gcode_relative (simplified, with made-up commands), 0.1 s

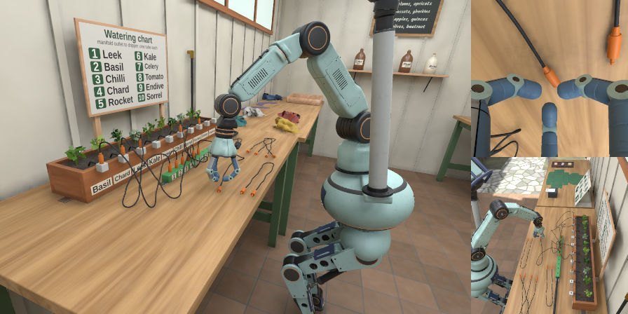R 378 355 38, 1 15 -99, -73 68 9, 20, tips 0 -18 133, 16 9 133, -16 9 133. Base. Camera 59 1074 418, 32 -88 -35, -93 -36 6

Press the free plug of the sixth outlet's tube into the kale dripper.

G91 G1 X0.0 Y0.0 Z0.0 A0.0 B0.0 C0.0 S20.4
